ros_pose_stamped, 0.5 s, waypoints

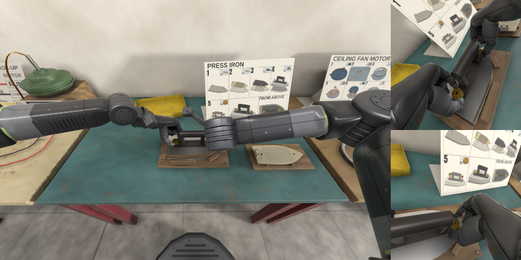R 489 -54 72, 16 24 -96, 82 -57 -1, 9, tips 16 31 124, 15 65 125, 6 44 73, -10 41 64, -21 39 58. L 487 81 72, -19 -22 -96, -76 65 0, 9, tips 15 -31 123, 16 -65 124, 7 -44 71, -10 -40 64, -21 -39 57. Base. Head 0 37. Camera 165 2 480, 68 0 -73, 0 -100 0
right_pose: {position: {x: 0.4887, y: -0.0540, z: 0.0715}, orientation: {x: -0.876, y: -0.459, z: -0.129, w: 0.071}}
right_gripper: {position: 0.0089}
right_thumb: {thumb_x: 0.0158, thumb_y: 0.0305, thumb_z: 0.1240}
right_index: {index_x: 0.0152, index_y: 0.0652, index_z: 0.1250}
right_middle: {middle_x: 0.0064, middle_y: 0.0436, middle_z: 0.0726}
right_ring: {ring_x: -0.0103, ring_y: 0.0405, ring_z: 0.0641}
right_little: {little_x: -0.0215, little_y: 0.0393, little_z: 0.0580}
left_pose: {position: {x: 0.4870, y: 0.0812, z: 0.0716}, orientation: {x: 0.414, y: -0.898, z: 0.061, w: 0.136}}
left_gripper: {position: 0.0088}
left_thumb: {thumb_x: 0.0151, thumb_y: -0.0305, thumb_z: 0.1234}
left_index: {index_x: 0.0160, index_y: -0.0647, index_z: 0.1245}
left_middle: {middle_x: 0.0067, middle_y: -0.0438, middle_z: 0.0712}
left_ring: {ring_x: -0.0096, ring_y: -0.0402, ring_z: 0.0635}
left_little: {little_x: -0.0212, little_y: -0.0389, little_z: 0.0570}
base: {forward: 0.0000, left: 0.0000, turn_left: 0.000}
head: {pan: 0.000, tilt: 0.649}

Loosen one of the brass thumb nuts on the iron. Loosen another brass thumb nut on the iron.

right_pose: {position: {x: 0.4888, y: -0.0561, z: 0.0712}, orientation: {x: -0.572, y: -0.807, z: -0.082, w: 0.123}}
right_gripper: {position: 0.0000}
right_thumb: {thumb_x: 0.0151, thumb_y: 0.0439, thumb_z: 0.1203}
right_index: {index_x: 0.0173, index_y: 0.0525, index_z: 0.1209}
right_middle: {middle_x: 0.0065, middle_y: 0.0437, middle_z: 0.0669}
right_ring: {ring_x: -0.0103, ring_y: 0.0404, ring_z: 0.0597}
right_little: {little_x: -0.0207, little_y: 0.0403, little_z: 0.0545}
left_pose: {position: {x: 0.4857, y: 0.0800, z: 0.0717}, orientation: {x: 0.704, y: -0.695, z: 0.104, w: 0.106}}
left_gripper: {position: 0.0000}
left_thumb: {thumb_x: 0.0164, thumb_y: -0.0415, thumb_z: 0.1209}
left_index: {index_x: 0.0171, index_y: -0.0529, index_z: 0.1216}
left_middle: {middle_x: 0.0067, middle_y: -0.0439, middle_z: 0.0664}
left_ring: {ring_x: -0.0096, ring_y: -0.0402, ring_z: 0.0587}
left_little: {little_x: -0.0206, little_y: -0.0395, little_z: 0.0533}
